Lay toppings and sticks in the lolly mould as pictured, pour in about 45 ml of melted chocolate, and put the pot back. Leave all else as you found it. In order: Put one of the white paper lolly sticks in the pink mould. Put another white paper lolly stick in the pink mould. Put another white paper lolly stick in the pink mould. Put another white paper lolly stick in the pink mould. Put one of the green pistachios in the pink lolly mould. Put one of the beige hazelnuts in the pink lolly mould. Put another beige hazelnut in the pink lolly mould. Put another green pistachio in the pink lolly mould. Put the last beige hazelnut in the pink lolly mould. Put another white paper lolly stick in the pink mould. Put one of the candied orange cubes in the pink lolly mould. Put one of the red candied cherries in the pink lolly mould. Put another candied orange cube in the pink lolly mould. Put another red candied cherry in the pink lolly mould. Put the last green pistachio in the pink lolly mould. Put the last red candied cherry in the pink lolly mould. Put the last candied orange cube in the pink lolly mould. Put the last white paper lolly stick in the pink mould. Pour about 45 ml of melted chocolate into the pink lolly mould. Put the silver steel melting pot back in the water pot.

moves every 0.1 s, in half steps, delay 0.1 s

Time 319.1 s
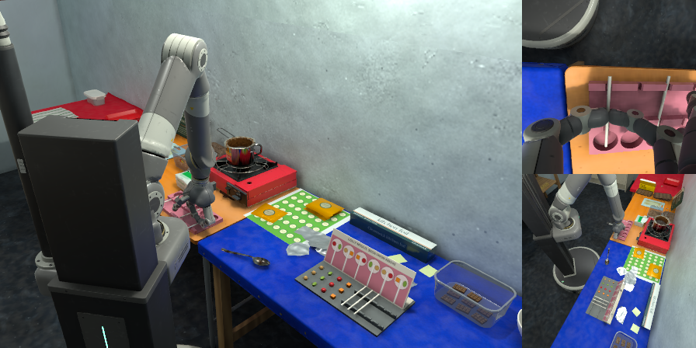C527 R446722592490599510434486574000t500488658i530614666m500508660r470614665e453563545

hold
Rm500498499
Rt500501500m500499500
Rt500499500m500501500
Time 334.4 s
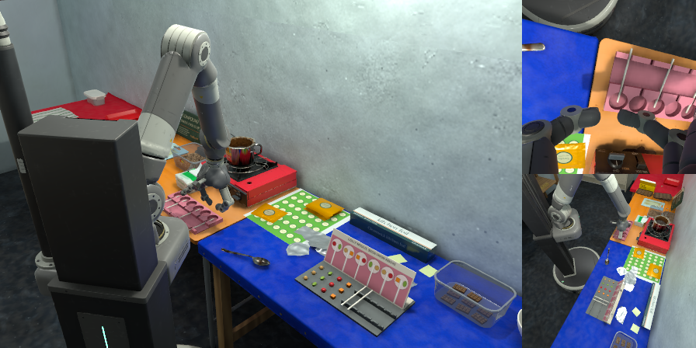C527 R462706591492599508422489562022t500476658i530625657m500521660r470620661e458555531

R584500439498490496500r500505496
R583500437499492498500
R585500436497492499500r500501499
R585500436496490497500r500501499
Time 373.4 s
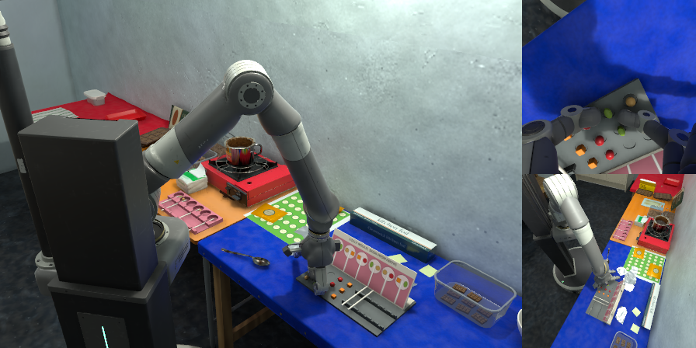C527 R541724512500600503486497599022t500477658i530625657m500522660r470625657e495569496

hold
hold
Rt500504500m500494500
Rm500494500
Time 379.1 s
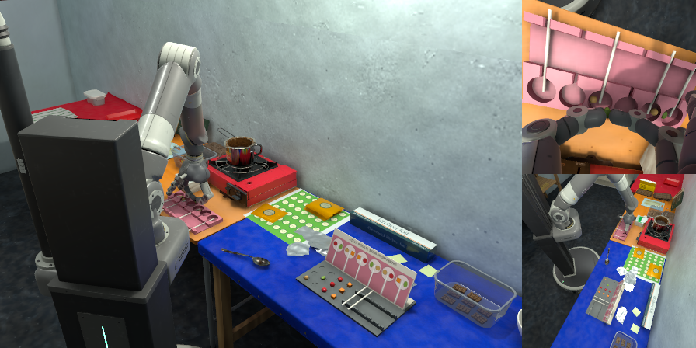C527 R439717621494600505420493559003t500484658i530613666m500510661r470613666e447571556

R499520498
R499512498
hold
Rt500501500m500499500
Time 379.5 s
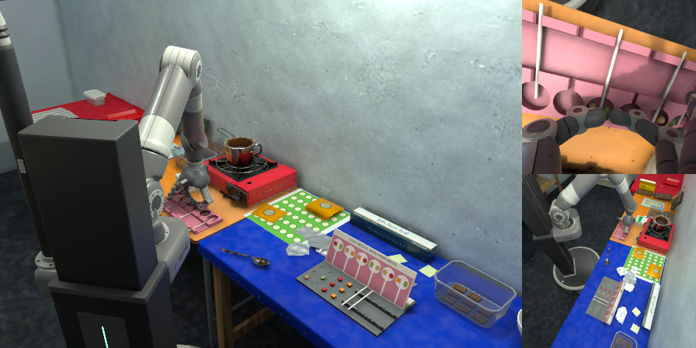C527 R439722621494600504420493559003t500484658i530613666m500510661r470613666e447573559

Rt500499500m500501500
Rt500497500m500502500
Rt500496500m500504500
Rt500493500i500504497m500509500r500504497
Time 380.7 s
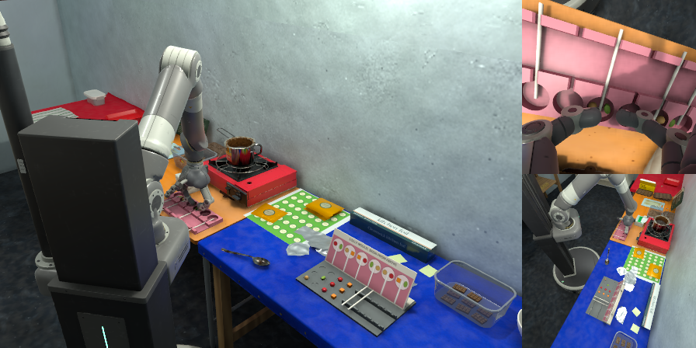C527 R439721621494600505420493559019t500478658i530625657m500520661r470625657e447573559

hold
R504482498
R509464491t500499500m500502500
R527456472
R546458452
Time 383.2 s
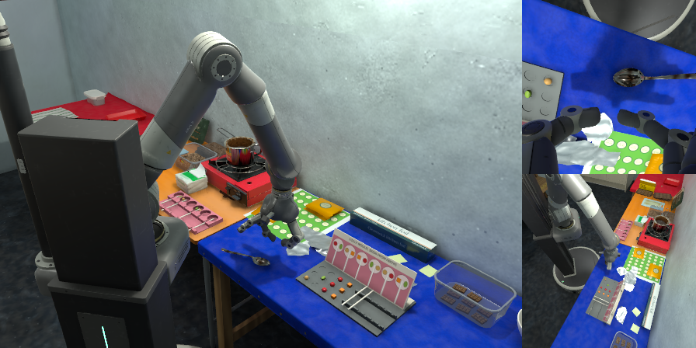C527 R517707538496600503418495557021t500477658i530624657m500521660r470625657e478556501

R563536433499500498500
R558540440
R542534454
R528522469
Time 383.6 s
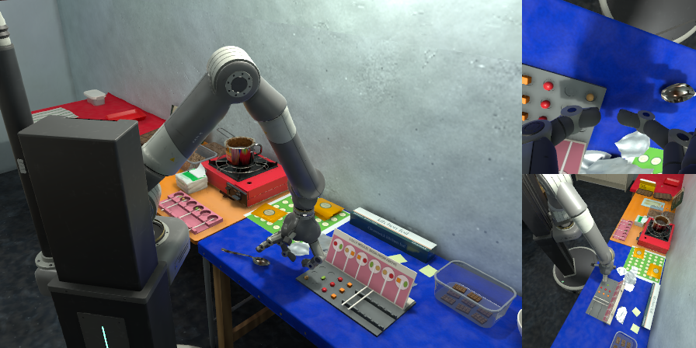C527 R531715522496600502418495556021t500477658i530624657m500521660r470625657e488563494

R513510485
hold
R498498501499500498500
hold
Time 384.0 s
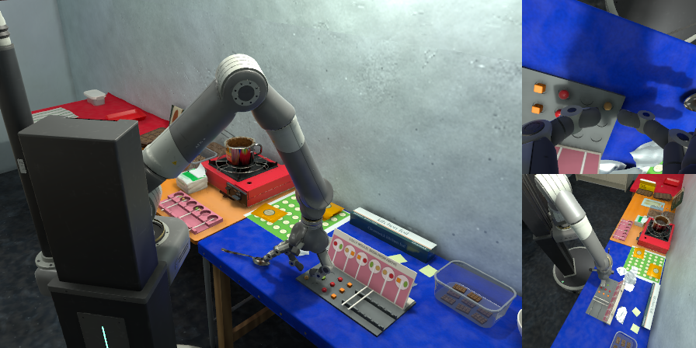C527 R535718518496600502418496557021t500477658i530624657m500521660r470625657e491565492

R501502502
R503514501
R501526502
R500528500
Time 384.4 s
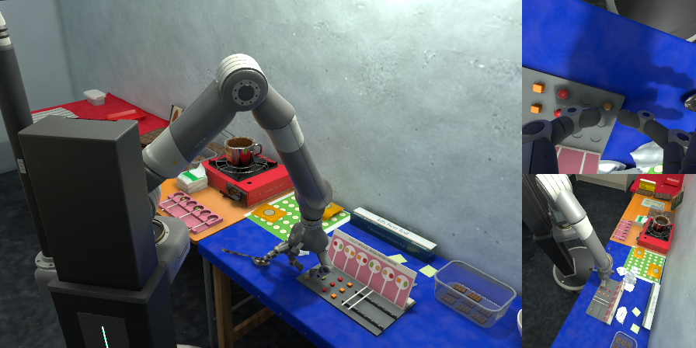C527 R535719518497600502418496557021t500477658i530624657m500521660r470625657e492566493

R500522500
R500512500
hold
hold
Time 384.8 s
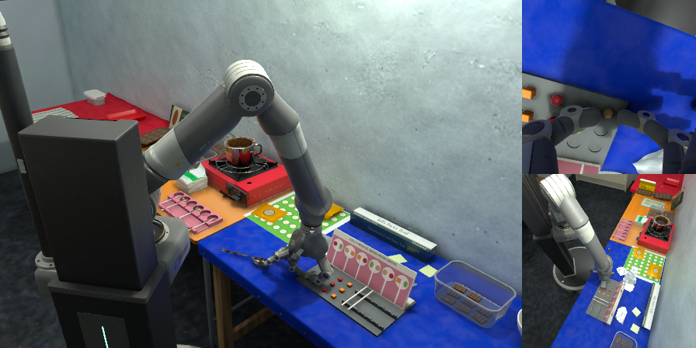C527 R535724518497600502418496557021t500477658i530624657m500521660r470625657e495569494

Rt500505500m500496500
Rt500506500m500495500
hold
Rt500504500m500495500
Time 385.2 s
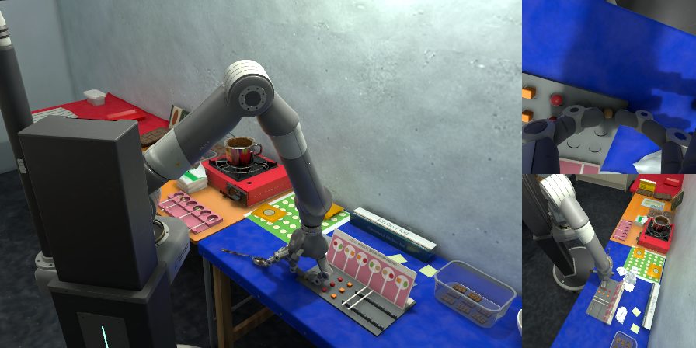C527 R535724518497600502418496557014t500481658i530624657m500518660r470625657e495569494

Rt500503500m500495500
Rt500503500m500495500
Rt500504500m500495500
Rt500500499m500499499
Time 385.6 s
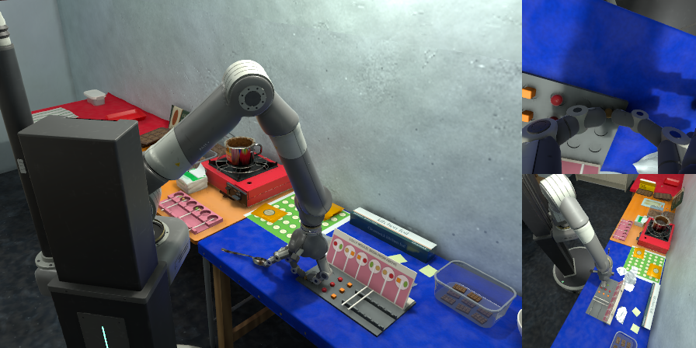C527 R535724518497600502418496557006t500484658i530624657m500513660r470625657e495569494

Rt500500498i500497503m500498498r500498502
Ri500495504r500496503
Rt500502499i500494505m500497499r500495504
R500494500i500493505
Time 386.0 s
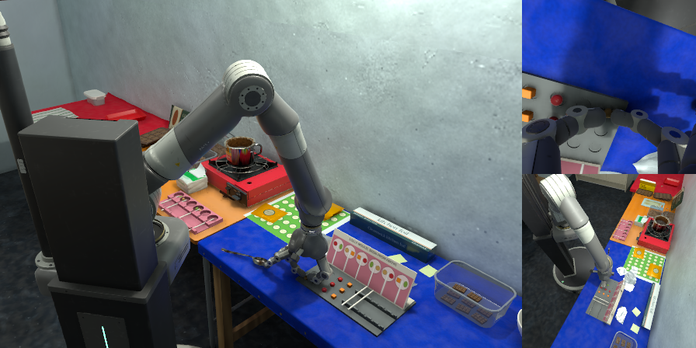C527 R535724518497600502418496557006t500483657i530621660m500513659r470621660e495569494

R500484500i500495504r500494505
R500474500
R498470501i500497503r500495504
R500472500r500499501
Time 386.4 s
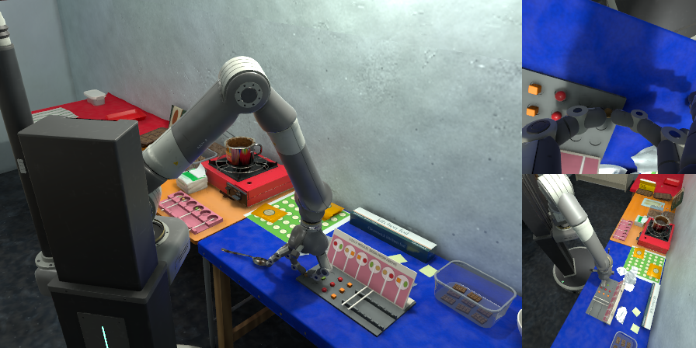C527 R535720519497600502418497556006t500484658i530616664m500513660r470616665e493567493

R499478498
R500488500
Rr500502498
hold
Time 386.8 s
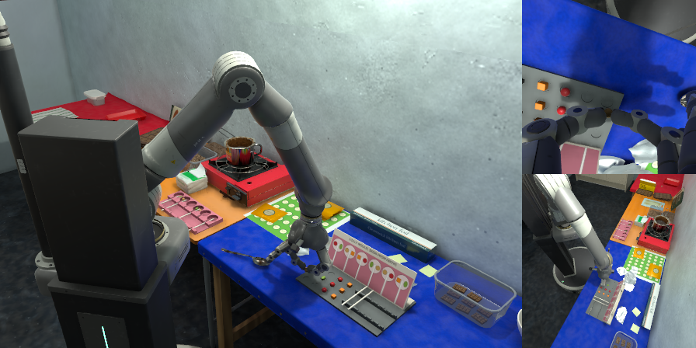C527 R535716518497600502418497557006t500484658i530614666m500513660r470616665e490564492

hold
R490492511r500498501
R476484524r500496503
R459474544
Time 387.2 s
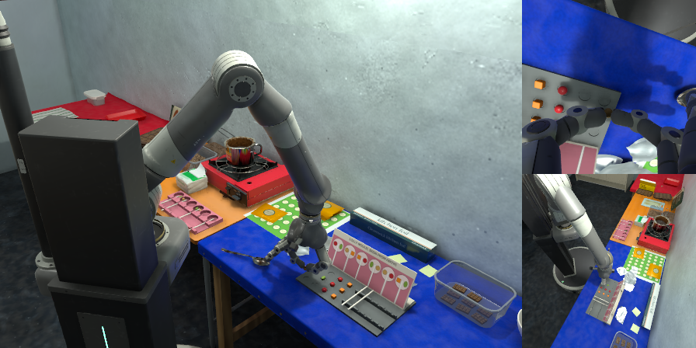C527 R534715520497600502418496557006t500484658i530614666m500513660r470616664e489563493

R447466556
R438466565
R433472569
R430480573
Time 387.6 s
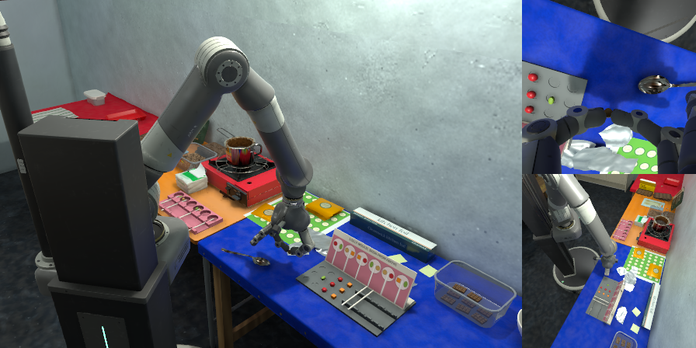C527 R521708533497600502418497557006t500484658i530614666m500513660r470613666e481557499

R431486574501500502500
R431492574501502502500
R430496573
R428498573501500502500
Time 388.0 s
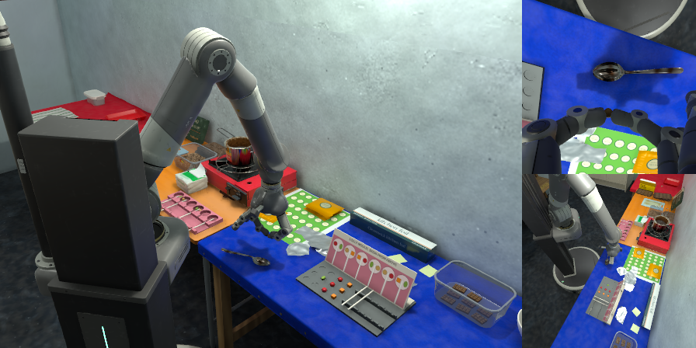C527 R506706550497600502418497557006t500484658i530614666m500513660r470613666e473554507

R429500575502500504500
R431500574
R431500574
R429500575503502501500
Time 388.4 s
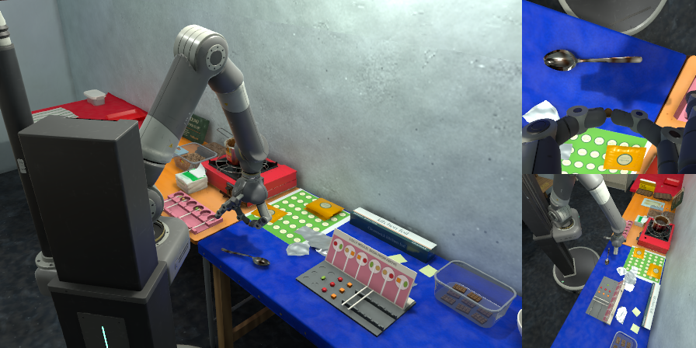C527 R490706566496600502418495558006t500484658i530614666m500513660r470613666e468553516

R428500573
R430500573
R431502574501500502500
R431508574
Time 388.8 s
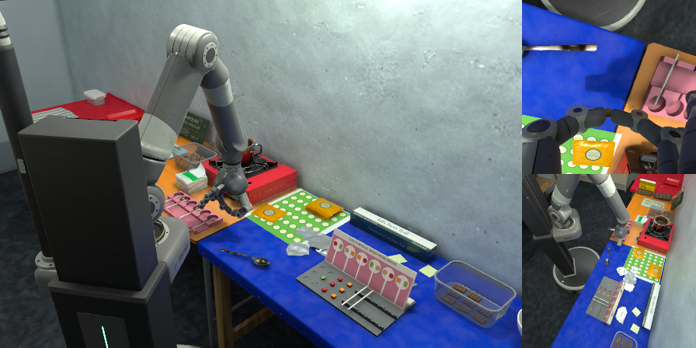C527 R474706583496600503419495559006t500484658i530614666m500513660r470613666e462554526

R431514574
R430520573503500501500
R431524570e472526557
R438528565e470530558
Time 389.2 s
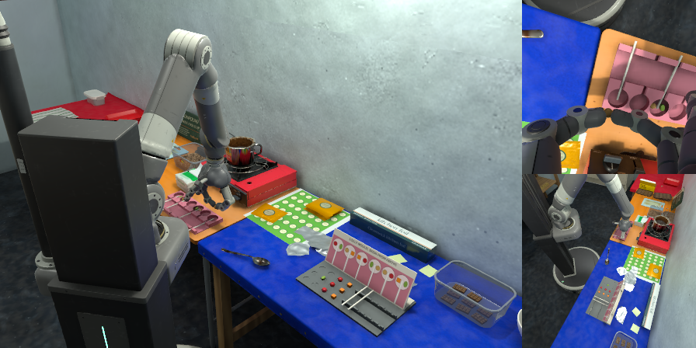C527 R459709599495600503419494559006t500484658i530614666m500513660r470613666e457559538

R444532559
R459526544
R473516528
R487508515503502501500
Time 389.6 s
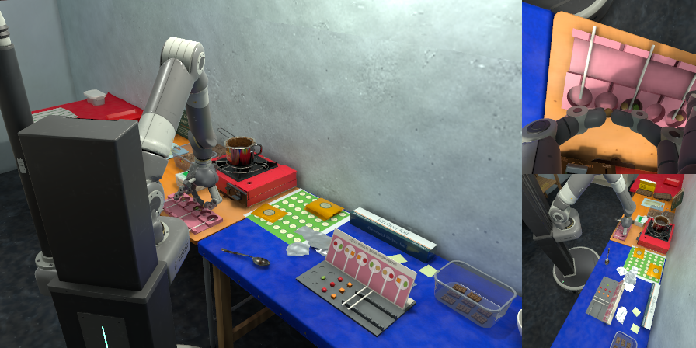C527 R448715611495600503419494559006t500484658i530614666m500513660r470613666e451566550

hold
hold
hold
R500510500
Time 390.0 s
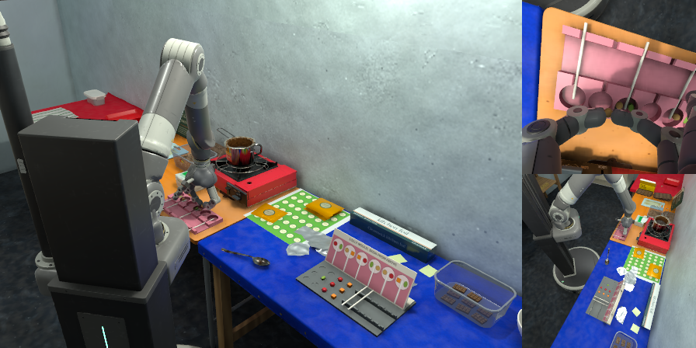C527 R447716612495600504420493560006t500484658i530614666m500513660r470613666e450567551

R500522500
R500526500500498500500
R501522497
R501512497500500500500
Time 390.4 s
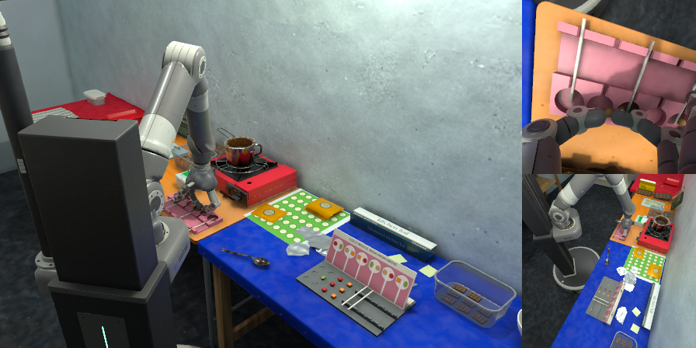C527 R447721612494600504419493559006t500484658i530614666m500513660r470613666e451569554

Rt500501500
Rm500499500
R500500500t500499500m500501500
Rt500498500m500503500
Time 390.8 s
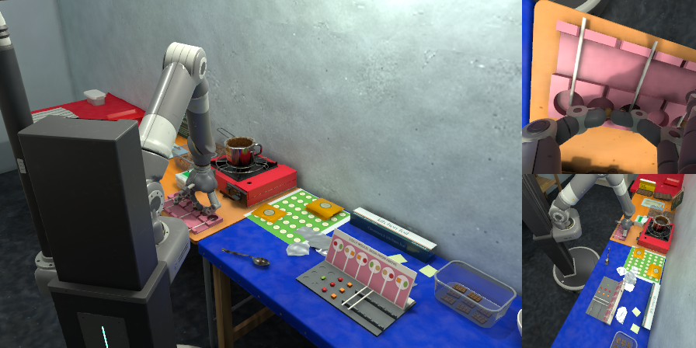C527 R447721612494600504420493559006t500484658i530614666m500512660r470613666e451570554

Rt500496500m500504500
Rt500495500i500505496m500506500r500506496
Ri500508494m500505500r500508493
Ri500509493r500508493
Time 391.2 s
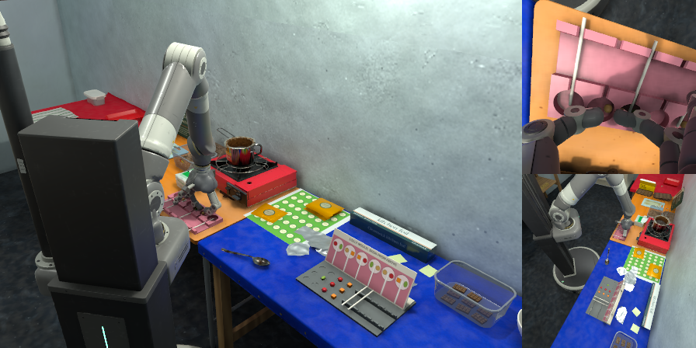C527 R447722612494600504420493559014t500480658i530616664m500517660r470617664e451570554

Ri500506495r500505496
Ri500503497r500509492
Ri500502498r500508493
Ri500503497r500505496
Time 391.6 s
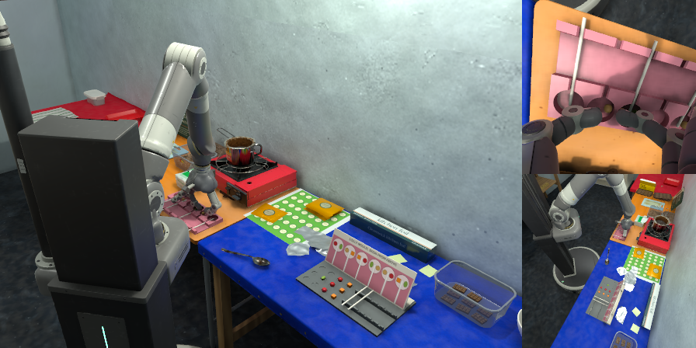C527 R447722612494600504420493559018t500478658i530622660m500520660r470622660e451570554

hold
Ri500504496
hold
R500496500i500504496
R502482499i500503497
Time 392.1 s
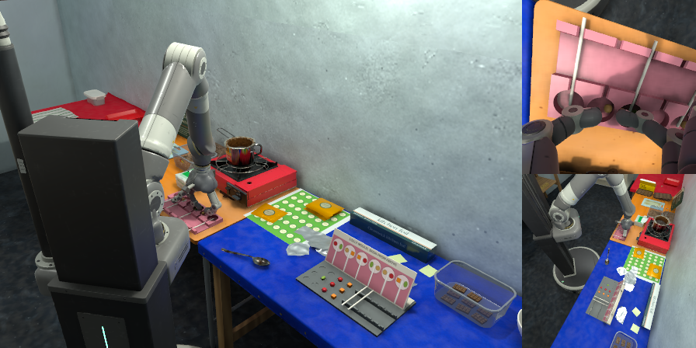C527 R447722612494600504420493559018t500478658i530622660m500520660r470625657e451570554

R509466491t500504500m500496500
R528456471t500505500m500495500
R549456453499502498500t500500499m500499500
R562460440497504499500t500501499i500502498m500498499r500497503
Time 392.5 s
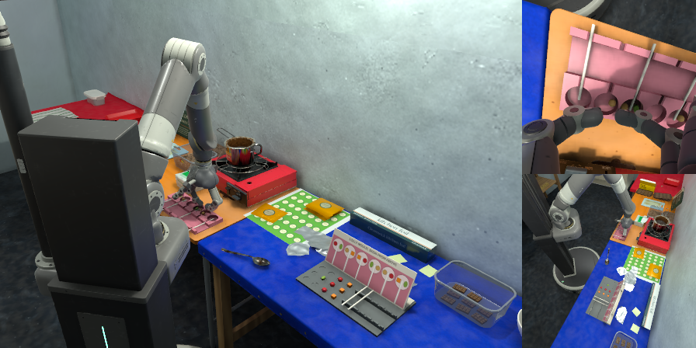C527 R450715609495600504420493559013t500481658i530621660m500517660r470625657e452565549

R570464432t500502500i500504497m500498500r500499500
R574472428497502499500t500501500i500503497m500497499r500498501
R576480427497504499500i500501499r500497502
R576490427497506499500t500502500i500502498m500499500r500504497
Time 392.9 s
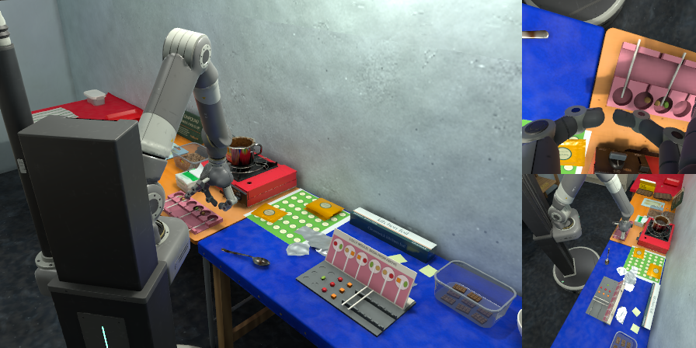C527 R465707594496600504421494561010t500482658i530623659m500515660r470621660e457557535

R578494426496506497500t500501499i500499500m500498499r500505496
R578498426496504497500i500496503r500503497
R575500425496504497500t500501500i500502498m500501500r500505496
R578500426496506497500m500501501
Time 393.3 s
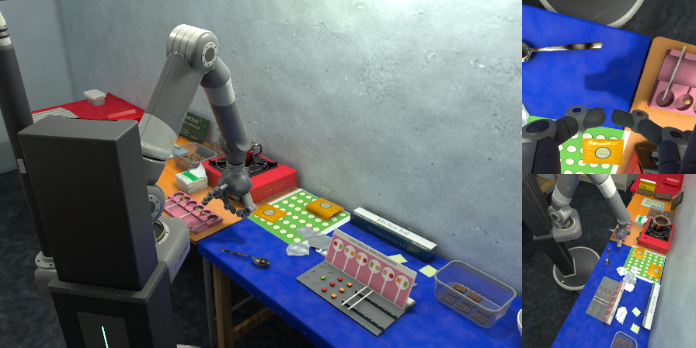C527 R482705578497600502423496564007t500483657i530621659m500513659r470621660e462554525

R578500426496506497500
R576500427496504497500
R577500424496504497500
R577500424498506496500
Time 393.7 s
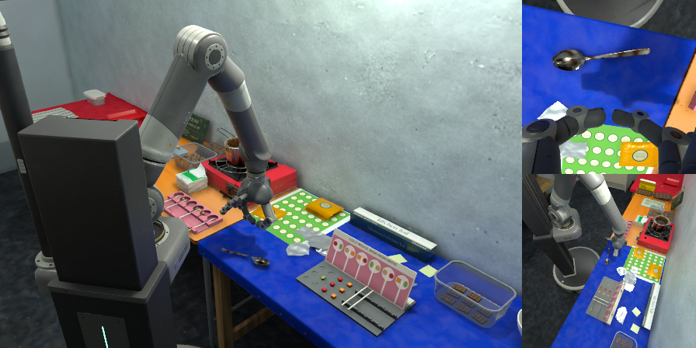C527 R499705561499600501425499566007t500484657i530624657m500514660r470624657e468554517

R578500426498506496500
R578500426496504497500
R578500426496504497500
R576500427496504497500
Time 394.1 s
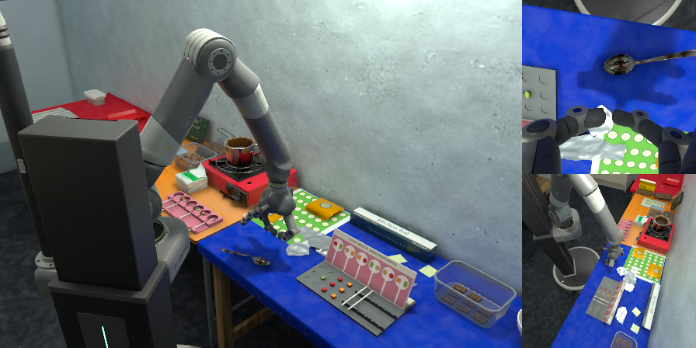C527 R517705544500600499428501569007t500484657i530625657m500514660r470625657e474555509

R576498427498506496500
R578500426498506496500
R577502424496504497500
R576506427496506497500
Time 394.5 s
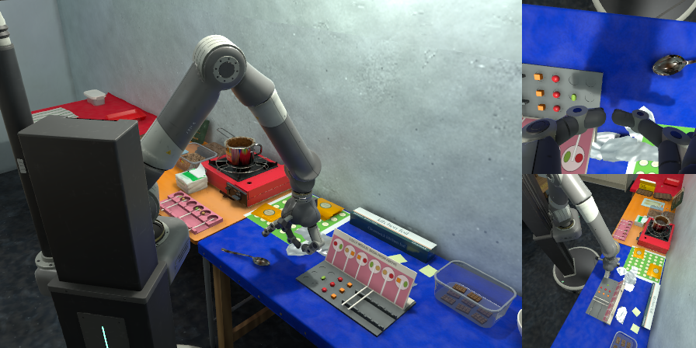C527 R534705528502600498430503572007t500484657i530625657m500514660r470625657e480557502

R576512427498506496500
R576518427498504496500
R574526428
R570532432498502496500
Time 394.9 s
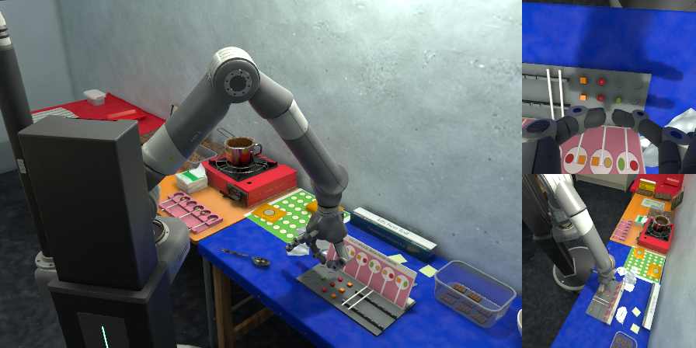C527 R551708511503600496433505574007t500484657i530625657m500514660r470625657e488563495

R562534440
R548528456499502498500
R530520470499502498500
R516508486
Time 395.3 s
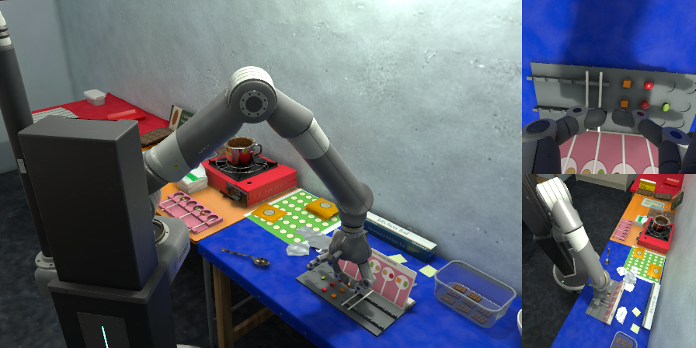C527 R565715498504600495434506575007t500484657i530625657m500514660r470625657e498572489

hold
R500500500
hold
R500502500
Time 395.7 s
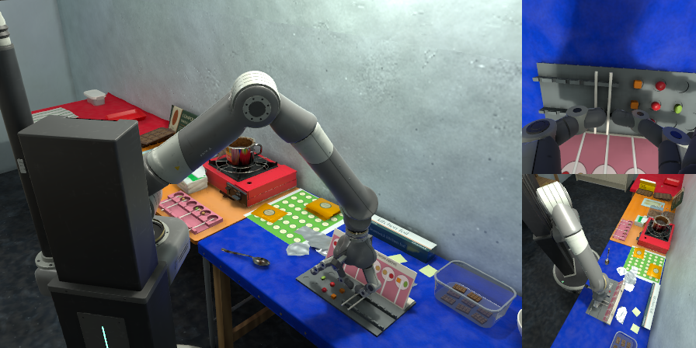C527 R567716496505600495434507575007t500484657i530625657m500514660r470625657e499573488

R498512501
R497524499
R499526498
R500520500
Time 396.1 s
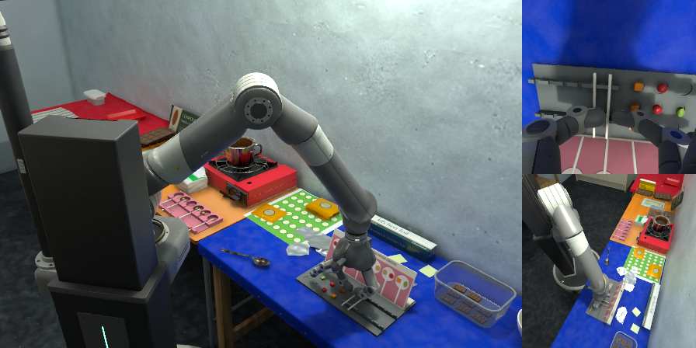C527 R567719496504600495434507575007t500484657i530625657m500514660r470625657e500575488

R500512500
R500504500
hold
Rt500504500m500496500
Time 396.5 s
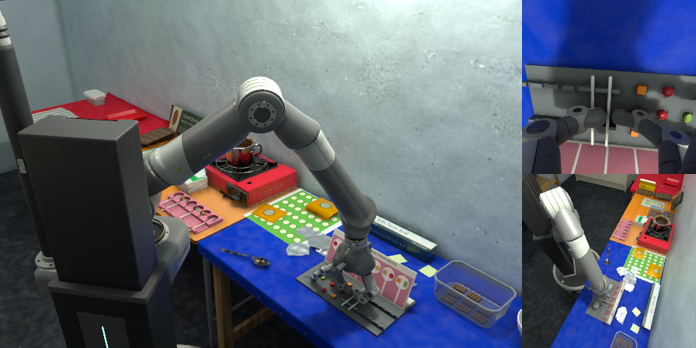C527 R567722496505600495435507575007t500484657i530625657m500514660r470625657e502577488

Rm500495500
Rt500504500m500495500
Rt500504500m500495500
Rt500504500
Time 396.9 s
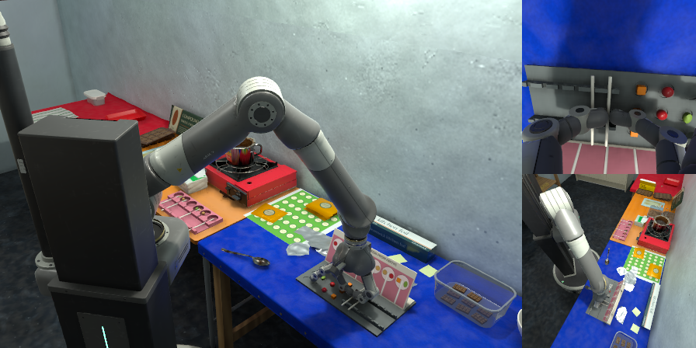C527 R567722496505600495435507575000t500487657i530625657m500510660r470625657e502577488

Rt500499500i500500501m500498499
R500498500t500500499i500496503r500496503
R500492500t500501499i500494505m500496498r500495505
R500484500i500493506r500493506
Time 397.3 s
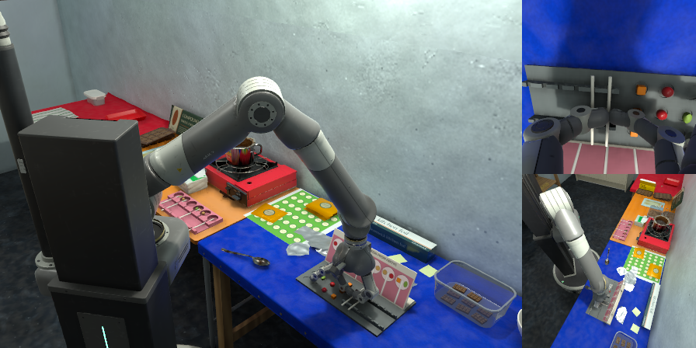C527 R567722496505600495434507575000t500488658i530624657m500509660r470624658e501577488

R500476500r500493505
R500472500i500495504r500496503
R500472500i500495504r500497502
R500476500r500498502
